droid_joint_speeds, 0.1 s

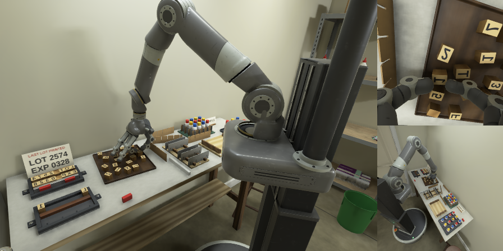R joints 9 47 -14 105 19 35 -108, 563 -176 36, 4 5 -100, 57 82 6, 18, tips 0 -23 158, 30 117 163, 0 18 160, -30 119 161. Torso joints 860. Base. Camera 186 667 571, 15 -91 -39, -98 -18 6

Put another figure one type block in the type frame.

[-0.46, -0.14, -0.31, 0.06, 0.19, 0.17, 0.42, 0.90, 0.000, 0.000, 0.000, 0.000, 0.000, 0.000, 0.000, 0.000, 0.000, 0.000, -0.011, 0.011, 0.001, 0.000, 0.000, 0.00]
